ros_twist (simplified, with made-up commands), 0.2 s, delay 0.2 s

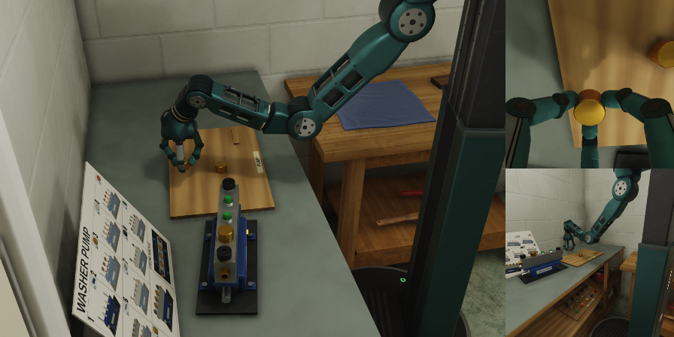R 617 21 78, 1 0 -100, -92 39 -1, 27, tips 0 -23 152, 20 11 152, -17 10 152. Base. Camera 333 1253 934, 6 -82 -57, -100 -7 -2

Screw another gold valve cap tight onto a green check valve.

twist: {linear: {x: -0.102, y: 0.200, z: 0.092}, angular: {x: 0.00, y: -0.02, z: 0.49}}
gripper: {position: 0.012}
thumb: {thumb_x: 0.000, thumb_y: 0.000, thumb_z: 0.000}
index: {index_x: 0.000, index_y: 0.000, index_z: 0.000}
middle: {middle_x: 0.000, middle_y: 0.000, middle_z: 0.000}
cmd_vel: {linear: {x: 0.000, y: 0.000}, angular: {z: 0.00}}
